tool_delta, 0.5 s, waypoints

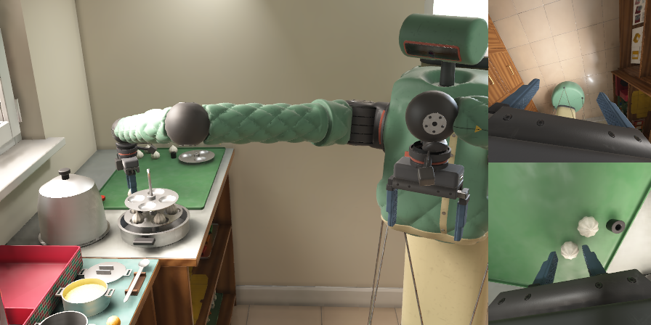R -424 791 1840, 0 100 0, 37 0 -93, 48. L 306 507 947, 0 100 0, -84 0 54, 110. Base. Camera 830, -2 36 93, 100 5 0

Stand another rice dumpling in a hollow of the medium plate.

R500500514500500500493 L500500500 B500500500
